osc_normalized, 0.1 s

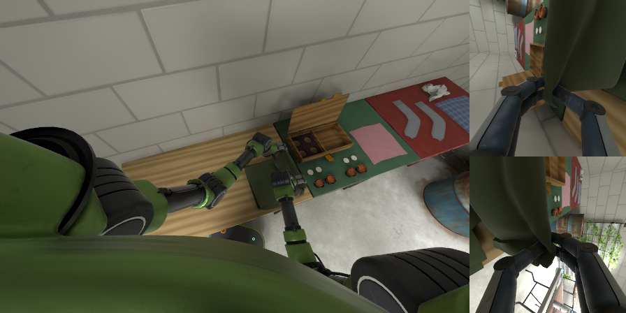R 453 -253 186, 48 -74 -47, 25 -40 88, 0, tips 0 -8 143, 12 8 146, -12 8 147. L 622 -141 186, 48 -74 -47, -26 39 -88, 0, tips 0 12 142, 12 -5 147, -12 -5 145. Base. Camera 95 15 1003, 45 12 -89, 25 -97 0

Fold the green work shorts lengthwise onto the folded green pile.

[-0.022, 0.029, -0.035, 0.000, 0.000, 0.000, 1.00, 0.000, 0.000, 0.000, 0.000, 0.000, 0.000, 0.000, 0.000, 0.000, -0.020, 0.030, -0.036, 0.007, 0.005, -0.006, 1.00, 0.000, 0.000, 0.000, 0.000, 0.000, 0.000, 0.000, 0.000, 0.000, 0.000, 0.000, 0.000]
